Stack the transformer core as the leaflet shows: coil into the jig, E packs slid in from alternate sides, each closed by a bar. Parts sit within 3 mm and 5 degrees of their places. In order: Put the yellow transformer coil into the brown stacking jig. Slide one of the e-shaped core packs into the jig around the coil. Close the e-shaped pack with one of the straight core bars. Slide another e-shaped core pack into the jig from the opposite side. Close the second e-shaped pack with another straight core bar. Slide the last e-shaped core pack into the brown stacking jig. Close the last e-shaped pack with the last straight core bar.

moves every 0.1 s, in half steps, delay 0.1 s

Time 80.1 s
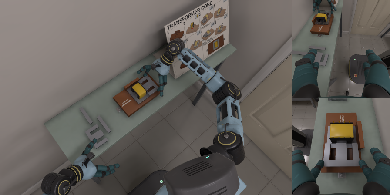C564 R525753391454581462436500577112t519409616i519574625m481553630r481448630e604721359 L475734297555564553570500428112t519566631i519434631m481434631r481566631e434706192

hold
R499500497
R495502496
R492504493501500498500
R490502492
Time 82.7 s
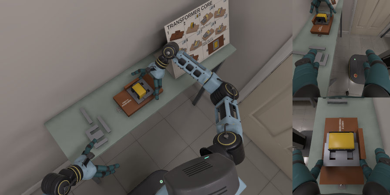C564 R519754387455581463436500577112t519408615i519584621m481556632r481444632e602722359 L475734297555564553570500428112t519566631i519434631m481434631r481566631e434707192

Ri500506496m500508499r500492498
Ri500505496m500506499r500495499
Ri500504497r500497499
Rm500501500
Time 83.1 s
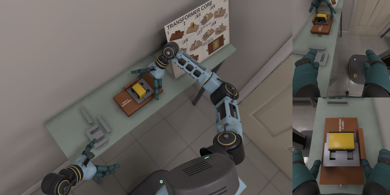C564 R519754387455581463436500577112t519408615i519591616m481563631r481437631e602722359 L475734297555564553570500428112t519566631i519434631m481434631r481566631e434707192

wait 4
R501500498
hold
hold
R512498509
R523498518
R527498519
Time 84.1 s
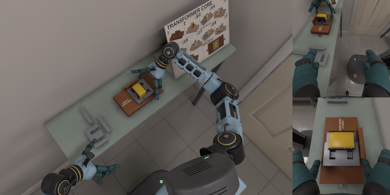C564 R519754387455581463436500577112t519408615i519592615m481563631r481437631e602722359 L475734297555564553570500428112t519566631i519434631m481434631r481566631e434707192

R523500513
R512500507
hold
hold
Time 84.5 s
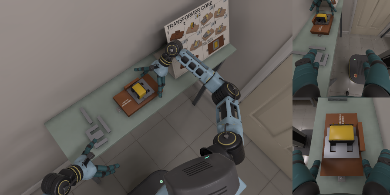C564 R523754390455581463436500577112t519408615i519592615m481563631r481437631e603721359 L475734297555564553570500428112t519566631i519434631m481434631r481566631e434707192

R501498498
hold
Rm500498499r500504500
Rm500491502r500511502
Rm500488503r500514503
Rm500486503r500514503
